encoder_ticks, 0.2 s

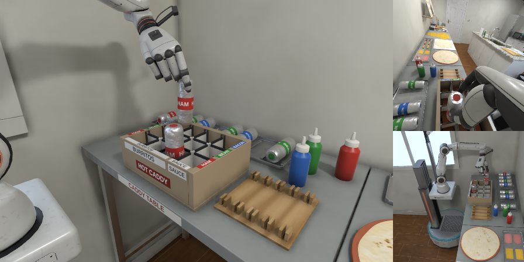R joints -17 11 92 -76 113 110, 591 -17 1145, 34 -17 -92, -48 -87 -2, 26, tips 21 34 176, 21 100 177, 9 64 89, -14 61 79, -31 59 72. Torso joints 502. Base. Camera 96 -541 1263, 67 64 -36, 69 -73 -1
1851,2169,3094,1182,3337,3304,26,21,34,176,21,100,177,9,64,89,-14,61,79,-31,59,72,502,0,0,2048

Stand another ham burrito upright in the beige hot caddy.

1839,2100,3179,1172,3384,3343,11,23,45,174,23,88,175,9,64,89,-15,61,79,-30,59,73,502,0,0,2048
